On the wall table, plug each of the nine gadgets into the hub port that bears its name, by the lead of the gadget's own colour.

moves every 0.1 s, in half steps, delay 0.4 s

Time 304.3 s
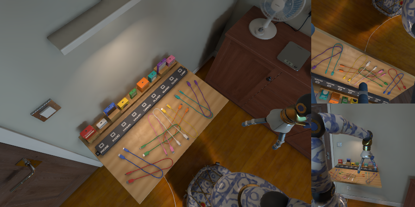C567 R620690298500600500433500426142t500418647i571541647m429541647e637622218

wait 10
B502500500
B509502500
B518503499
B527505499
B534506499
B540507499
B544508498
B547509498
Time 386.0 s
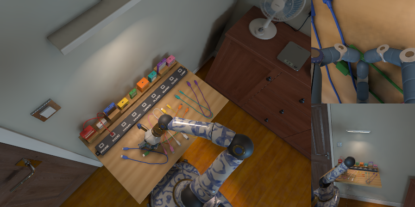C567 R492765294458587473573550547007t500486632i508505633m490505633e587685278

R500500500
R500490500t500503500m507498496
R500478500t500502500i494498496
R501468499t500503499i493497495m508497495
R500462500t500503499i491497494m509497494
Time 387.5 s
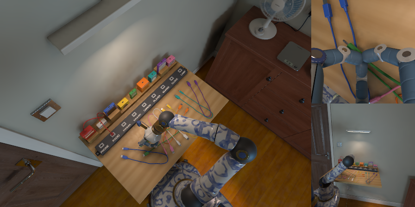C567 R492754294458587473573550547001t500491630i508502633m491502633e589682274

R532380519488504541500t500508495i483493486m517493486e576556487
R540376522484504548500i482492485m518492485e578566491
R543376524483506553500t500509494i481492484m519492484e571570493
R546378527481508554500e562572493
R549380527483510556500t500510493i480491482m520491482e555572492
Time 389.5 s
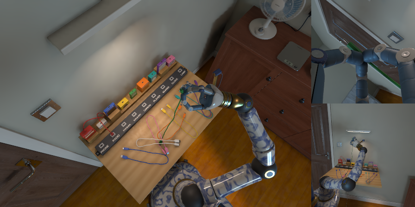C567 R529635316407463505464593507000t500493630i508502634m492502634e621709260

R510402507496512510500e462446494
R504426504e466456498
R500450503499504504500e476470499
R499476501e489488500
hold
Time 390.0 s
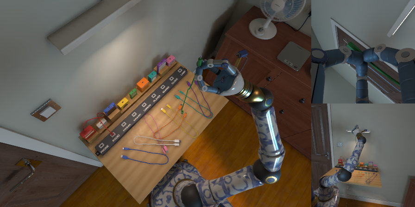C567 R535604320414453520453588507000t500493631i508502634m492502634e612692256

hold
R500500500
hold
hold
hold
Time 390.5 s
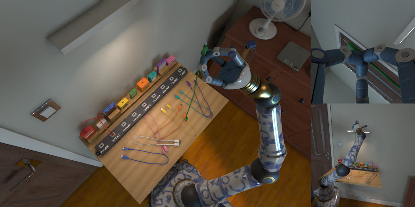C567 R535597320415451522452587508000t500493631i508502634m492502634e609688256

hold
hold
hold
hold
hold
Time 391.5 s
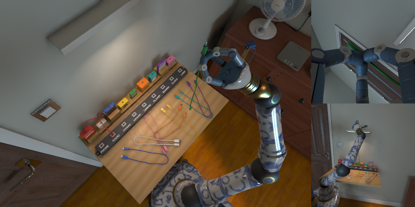C567 R535597320415451522452587508000t500493631i508502634m492502634e609688256

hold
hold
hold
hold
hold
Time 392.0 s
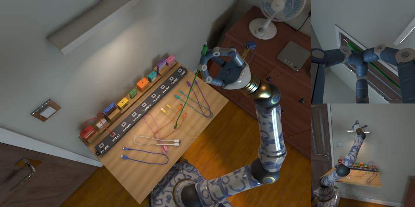C567 R535597320415451522452587508000t500493631i508502634m492502634e609688256

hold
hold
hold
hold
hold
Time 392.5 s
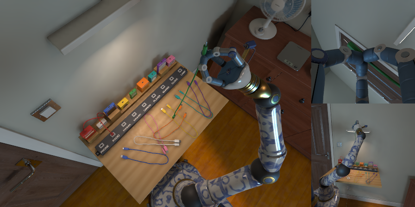C567 R535597320415451522452587508000t500493631i508502634m492502634e609688256

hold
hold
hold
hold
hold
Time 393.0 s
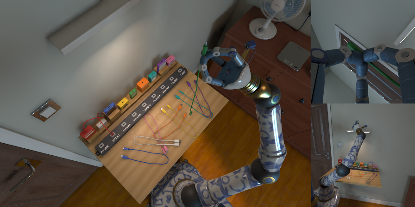C567 R535597320415451522452587508000t500493631i508502634m492502634e609688256

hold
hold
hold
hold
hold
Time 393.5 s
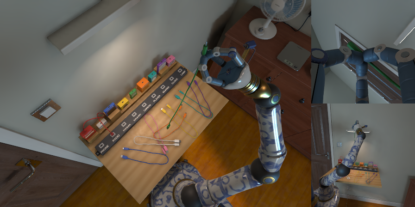C567 R535597320415451522452587508000t500493631i508502634m492502634e609688256

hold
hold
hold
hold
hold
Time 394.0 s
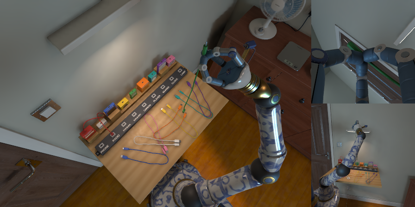C567 R535597320415451522452587508000t500493631i508502634m492502634e609688256

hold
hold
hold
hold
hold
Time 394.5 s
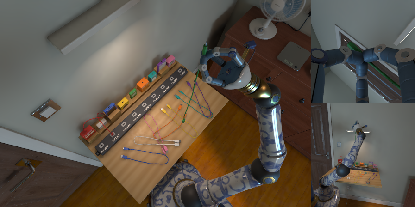C567 R535597320415451522452587508000t500493631i508502634m492502634e609688256

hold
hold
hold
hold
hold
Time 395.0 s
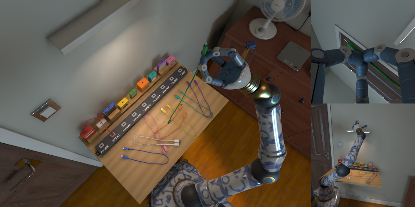C567 R535597320415451522452587508000t500493631i508502634m492502634e609688256

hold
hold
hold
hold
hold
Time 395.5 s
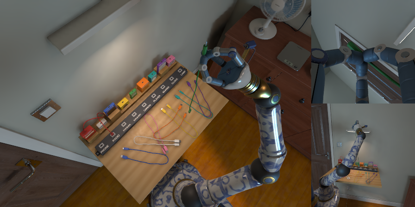C567 R535597320415451522452587508000t500493631i508502634m492502634e609688256

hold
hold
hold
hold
R479516496
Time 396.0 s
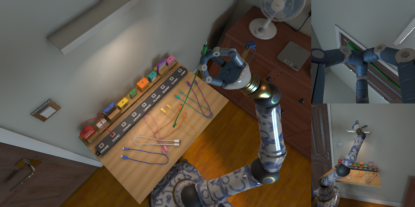C567 R535597320415451522452587508000t500493631i508502634m492502634e609688256

R456538491
R433562486
R425580483
R430598486
R445610491498500496500
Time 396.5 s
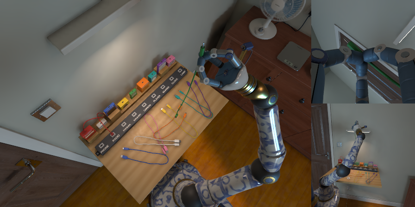C567 R531601319416451522452587508000t500493631i508502634m492502634e610690256

R463616501497500483500
R470616508492500468500
R472612520490500455500e499462446
R468608530489500448500
R464604540487500444500
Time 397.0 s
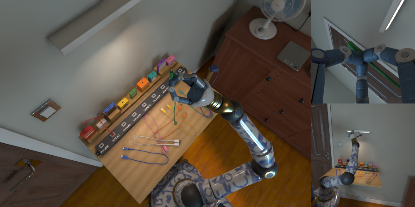C567 R515627317414454522455589507000t500493631i508502634m492502634e618704260

R460600542485500441500
R457600545486500439500
R457600545487500441500
R463602539487500444500e421436513
R468604533489502448500e427448516
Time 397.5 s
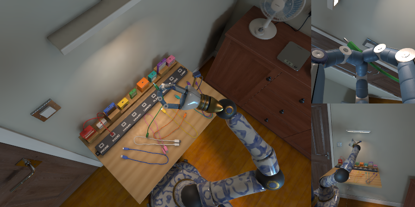C567 R506656325403498525497600497000t500493631i508502634m492502634e612689250

R475600526490502455500e438460516
R482588519492502465500
R489568512495500479500
R493548507497500489500
R497526503
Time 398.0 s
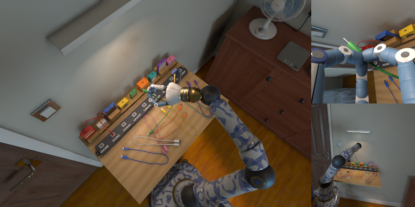C567 R498682334412542522540591487000t500493631i508502634m492502634e596676252

hold
hold
hold
hold
hold
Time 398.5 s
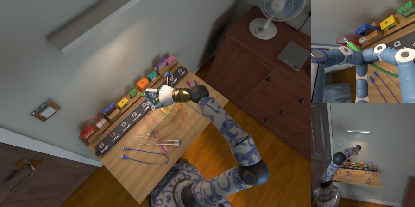C567 R496696336419555520552584484000t500492631i508502634m492502634e590672255

hold
hold
hold
hold
hold
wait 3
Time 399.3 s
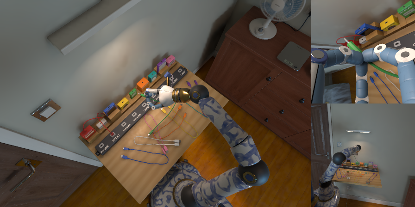C567 R496696336419555521552584484000t500492631i508502634m492502634e590672255

hold
hold
hold
hold
hold
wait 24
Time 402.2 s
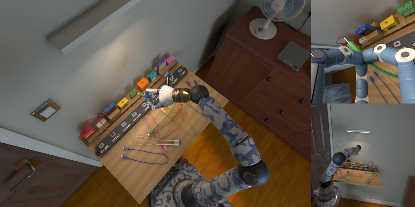C567 R496696336419555521552584484000t500492631i508502634m492502634e590672255

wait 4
Rt500518485
hold
hold
Ri471485468m529486468
hold
hold
hold
Rt500518484
hold
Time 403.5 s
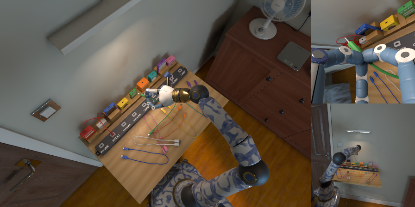C567 R496696336419555521552584484000t500493632i508502635m492502635e590672255

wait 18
R499498501503500497500
R490490510511500488500
R481486520525498477500
R470498532546494458500
R467514538562490441500e413460481
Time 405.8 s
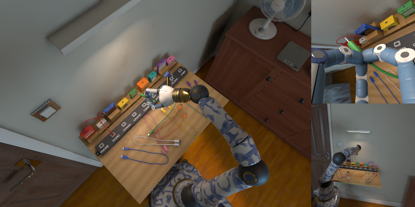C567 R496696336419555521553583484000t500492632i507502635m492502635e589672255

R465524536569482433500e412464477
R468526533571474432500e419470475
R472528532568468432500e432478479
R474530530568460432500
R475532529564454433500
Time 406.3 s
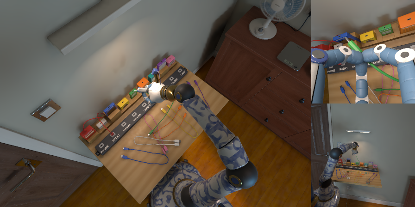C567 R490698345443570542581554520000t500492632i507502635m492502635e572664252

R477532527559448435500
R477532527555442439500
R479534530551436441500e512512537
R481536529547432442500e532522556
R479536530545428444500e545534571
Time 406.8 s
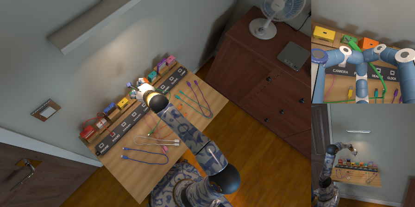C567 R485704353463567564579486560000t500492632i507502635m492502635e560661249

R478538532541424448500
R477540533537422452500
R480540533532428458500
R479540530528438465500
R482538524517460480500
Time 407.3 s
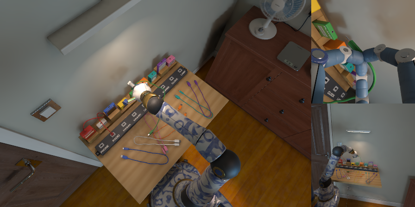C567 R479713360455559567512429570000t500492632i507502635m492502635e564665260

R485532519508478491500
R492518509504492496500
R497506503
R500500497500500500500
hold
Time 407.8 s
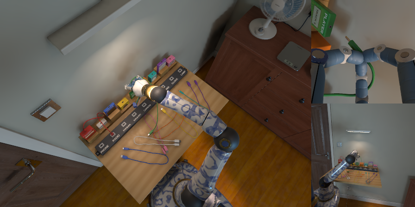C567 R472725368441561553457421544000t500492632i507502635m492502635e575685287

hold
hold
hold
hold
hold
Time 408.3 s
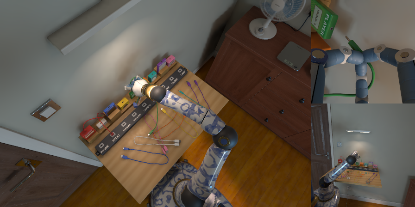C567 R472726368441561553456421543000t500492632i507502635m492501635e575686287

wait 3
R503516494503500489500
R507532487505500480500e484484490
R504532490504500484500e489488495
R504524498e494496500
R502514504e496502504
